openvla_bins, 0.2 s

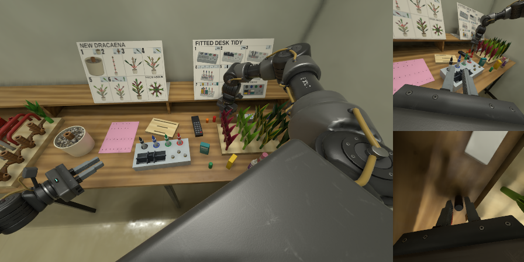R 166 -82 862, -5 65 76, 67 59 -46, 29. L -353 114 499, 60 -48 64, 79 48 -38, 19. Base. Head -32 52. Camera 659, 0 -62 -79

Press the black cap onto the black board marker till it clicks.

128 129 129 128 128 128 67 128 128 128 128 128 128 43 128 128 128 128 128
